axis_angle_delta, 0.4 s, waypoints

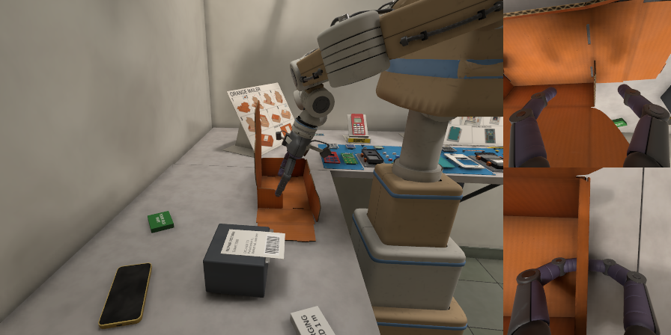R 398 -124 8, 46 0 -89, 0 -100 0, 4, tips 0 -14 130, 0 6 130. L 401 98 86, 34 -7 -94, 6 100 -6, 92, tips 0 54 146, 0 -54 146. Base. Camera 414 800 412, 9 -92 -38, -100 -9 -1

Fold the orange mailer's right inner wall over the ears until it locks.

right position: 0.0 0.0 0.0; rotation: 0.99 -0.13 -0.03 0.2; gripper: 0.0; thumb: 0.0 1.3 -0.8; index: 0.0 -2.1 -1.5
left position: -1.9 -1.6 0.8; rotation: -0.45 0.17 -0.87 8.3; gripper: 9.7; thumb: 0.0 0.2 0.0; index: 0.0 -0.2 0.0
base: 0.0 0.0 0.0
